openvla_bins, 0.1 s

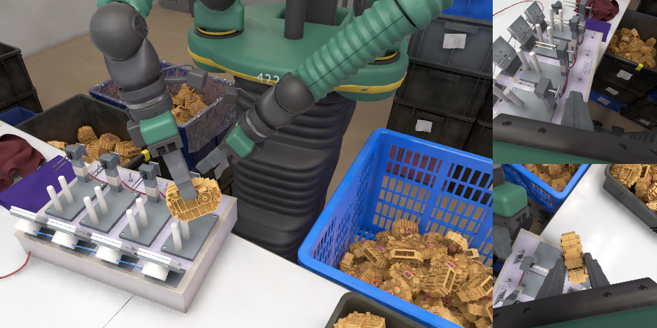R -101 36 643, 26 81 53, 27 47 -84, 34. L -89 5 811, -68 50 54, 26 -52 81, 0. Camera 685, -1 -78 -63

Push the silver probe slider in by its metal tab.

126 128 128 126 116 124 57 128 128 128 128 128 128 2
